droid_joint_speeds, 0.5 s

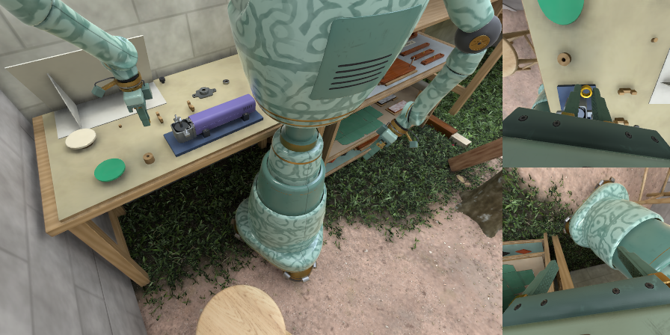R joints -31 40 -36 60 -53 27 -117, -23 -343 644, 11 44 -89, -53 78 32, 110. L joints 46 95 -102 120 67 -46 -39, 179 460 892, 0 0 -100, 100 -4 0, 21. Torso joints 454. Base. Camera -528 354 1408, 60 -21 -77, -34 -94 -1

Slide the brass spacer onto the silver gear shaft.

[0.00, 0.00, 0.00, 0.00, 0.00, 0.00, 0.00, 0.00, -0.07, -0.23, 0.01, 0.45, -0.38, -0.50, 0.91, 0.87, 0.000, 0.000, 0.000, 0.000]
